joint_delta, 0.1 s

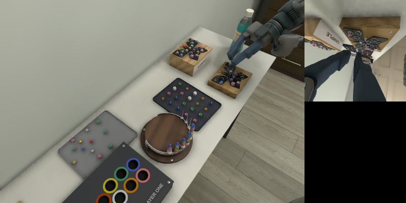R joints 73 68 67 46 88 -145, 365 -495 82, 55 66 -51, -77 64 -1, 14. Torso joints 103. Base. Camera 410 145 565, 25 -58 -78, -92 -39 0

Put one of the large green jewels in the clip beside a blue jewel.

R473480528499492501500 B500500500
